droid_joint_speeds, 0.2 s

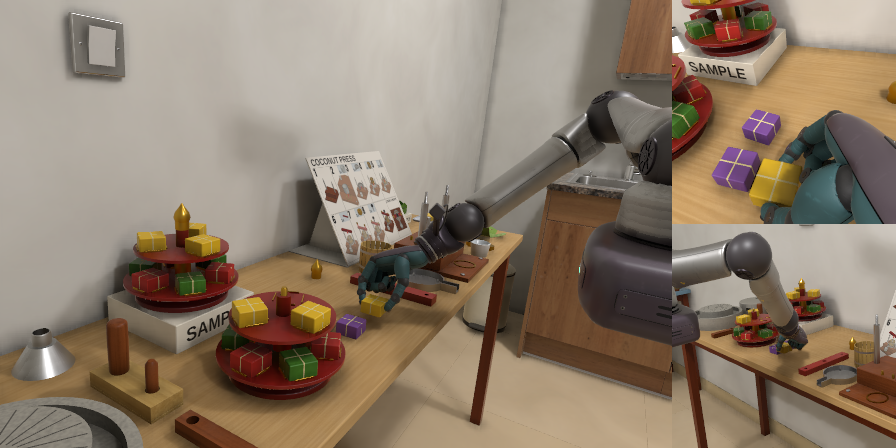R joints 72 82 51 111 10 5 -55, 486 -13 43, -4 64 -77, 100 6 0, 22, tips 15 20 124, 15 71 125, 6 44 69, -10 40 61, -21 39 55. Torso joints 728. Base. Camera 136 725 395, 50 -83 -25, -84 -53 7

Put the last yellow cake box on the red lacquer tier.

[-0.43, -0.42, 0.10, -0.04, 0.11, 0.29, 0.25, 0.92, 0.000, 0.000, 0.000, 0.000, 0.000, 0.000, 0.000, 0.000, -0.011, 0.000, 0.000, -0.006, -0.002, 0.001, -0.005, 0.000, 0.000, 0.000, 0.00]
